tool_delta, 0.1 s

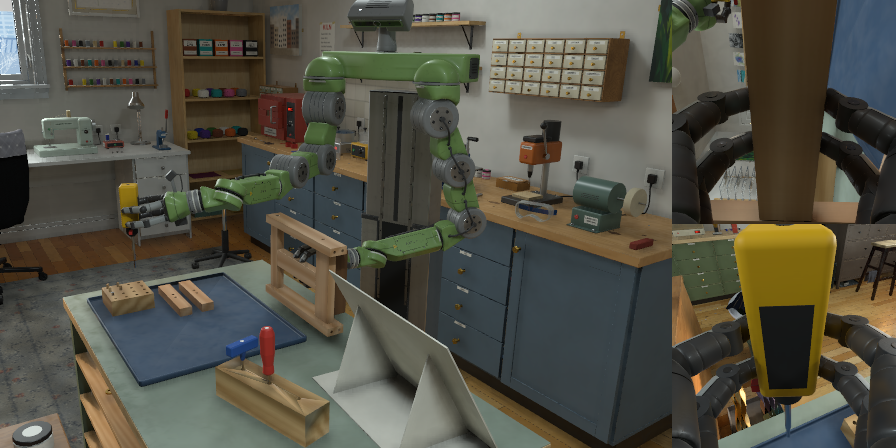R -513 413 1485, -97 18 -18, -18 0 98, 34, tips 18 -23 144, 18 27 145, -18 27 145, -18 -23 144. L -89 590 1600, -85 -2 -53, -2 100 0, 42, tips 20 31 144, 18 -27 144, -18 -27 144, -18 32 145. Base. Camera 747, 0 28 96, 100 -2 0

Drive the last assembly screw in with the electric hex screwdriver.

R478542534491500501485t500546469i500440456m500439455r500558451 L503523499500503501485t499452475i500559458m500557458r500436455 B500500500
